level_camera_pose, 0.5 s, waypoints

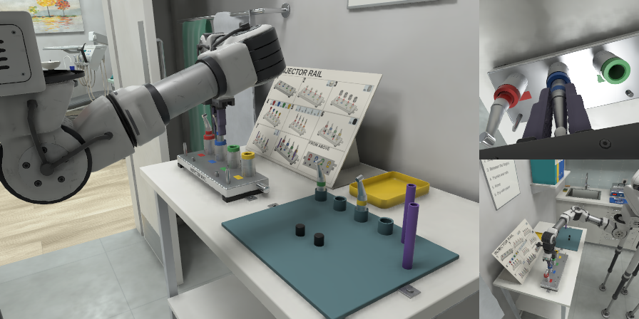R -67 255 1022, 0 100 0, 47 0 -88, 17. Base. Camera 370, -1 32 95, 100 5 0
R483564505500600500547500412017 B500500500

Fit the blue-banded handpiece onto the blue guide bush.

R483567505500600500547500412011
